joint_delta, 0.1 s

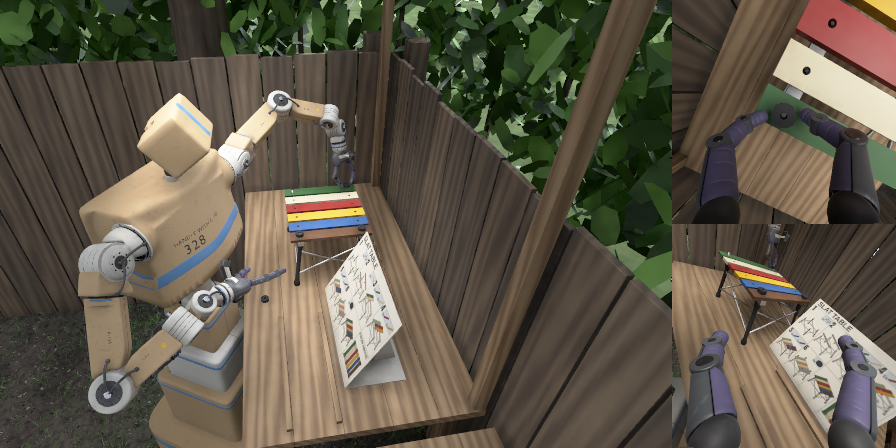R joints 21 39 -38 141 -41 -17 126, 274 2 292, 23 95 -22, 91 -13 39, 126, tips 0 -74 146, 0 74 147. L joints -7 112 -20 74 -50 40 148, 310 655 238, 27 -16 -95, -49 -87 0, 37, tips 0 27 146, 0 -27 146. Torso joints 506. Base. Camera 790 -780 1151, -27 75 -60, 94 35 1

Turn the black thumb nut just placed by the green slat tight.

L363562578497493499543501t500499500i500500500 B500500500
